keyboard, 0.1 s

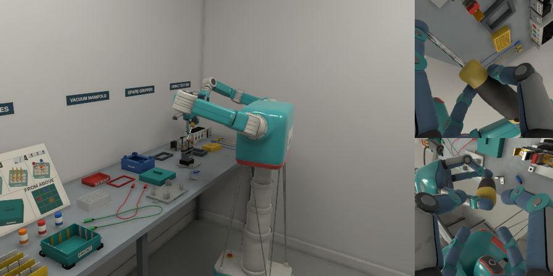R -37 346 1884, -27 66 -70, 83 54 18, 56, tips 0 -35 123, 35 0 123, 0 34 123, -34 0 123. L -70 422 1813, 22 77 60, -94 0 35, 19, tips 0 15 122, 78 0 120, 0 -18 122, -83 0 118. Base. Camera 1549, 1 27 96, 100 -4 0

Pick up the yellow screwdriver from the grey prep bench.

R> a2 f7 s3 i1 l1 L> d1 w3 x15 B 1 0 -0.4
